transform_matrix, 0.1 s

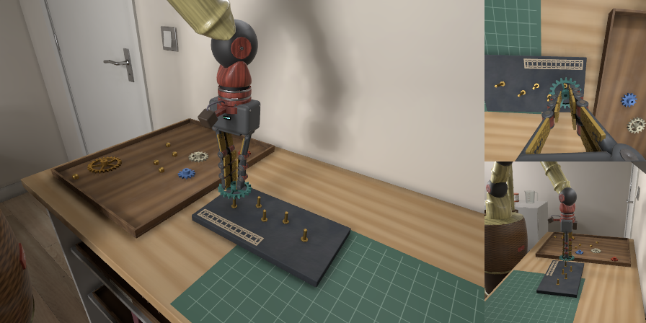R 626 -172 929, 0 1 -100, -38 93 1, 16. Camera 316 -639 1277, 51 72 -48, 82 -58 0
matrix: -0.926 -0.377 -0.002 0.626 -0.377 0.926 0.008 -0.172 -0.001 0.008 -1.000 0.929; gripper: 0.016

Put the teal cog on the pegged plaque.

matrix: -0.923 -0.385 -0.006 0.623 -0.385 0.923 0.001 -0.175 0.005 0.003 -1.000 0.919; gripper: 0.000
